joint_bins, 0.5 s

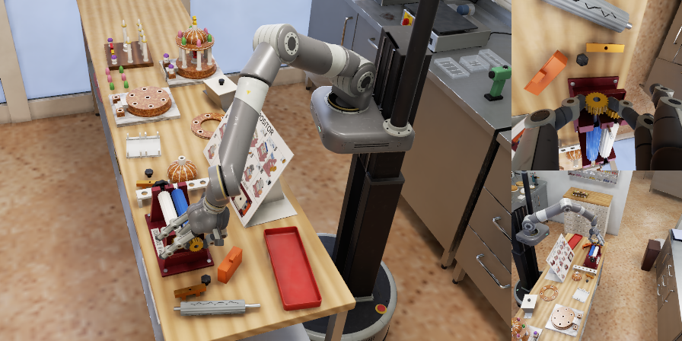R joints -28 54 27 82 147 -63 -96, 578 413 132, 26 -16 -95, 95 20 22, 33, tips 0 -30 176, 30 99 175, 0 27 178, -30 99 175. Torso joints 898. Base. Camera 625 1538 1333, -14 -76 -64, -99 13 5

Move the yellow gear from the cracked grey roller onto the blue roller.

128 129 128 129 126 130 128 31 128 128 128 128 128 128 128 128 128 128 128 128 128 128 128 128
